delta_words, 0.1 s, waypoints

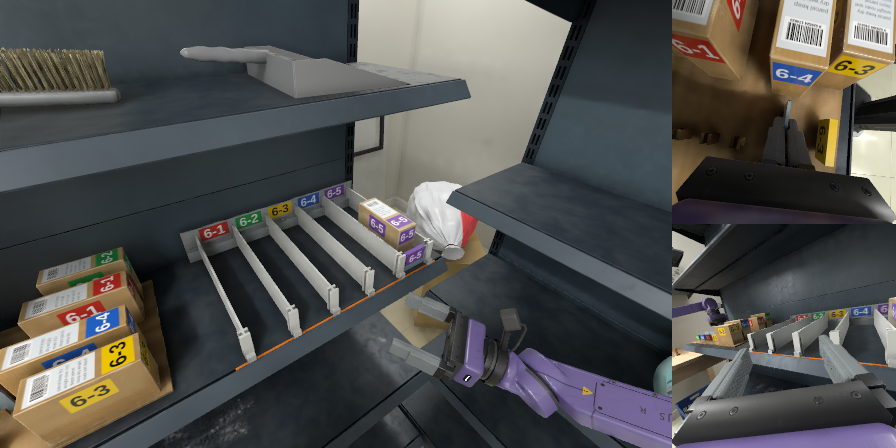R 119 433 334, -90 -15 40, 41 -1 91, 94. L -511 454 204, 42 87 27, 54 0 -84, 7. Base. Head 0 34. Camera 1400, 0 57 82, 100 0 0

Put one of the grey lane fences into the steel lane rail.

R right 0 tipaway 0 open 1 L up 20 close 7 B500500500 E497499
